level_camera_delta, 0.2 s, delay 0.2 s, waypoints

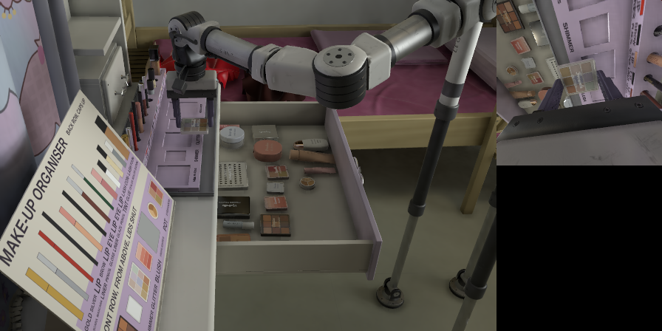R -117 609 1030, 2 100 0, -100 2 -4, 64. Base. Camera 804, 1 58 81, 100 -2 0

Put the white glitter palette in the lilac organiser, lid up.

R460523504500500501496 B500500500
